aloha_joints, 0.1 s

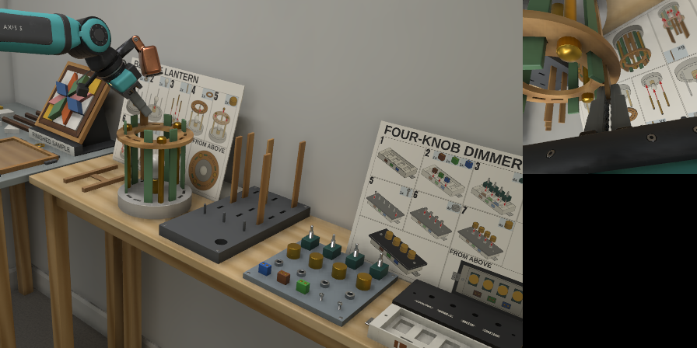R joints 9 -7 105 -17 47 27, 697 -151 223, 53 -30 -79, 49 87 0, 5. Camera -409 -1043 619, 83 42 -36, 47 -88 7
[0.162, -0.122, 1.837, -0.293, 0.818, 0.479, 0.04]

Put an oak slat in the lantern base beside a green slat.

[0.163, -0.121, 1.853, -0.294, 0.802, 0.481, 0.00]
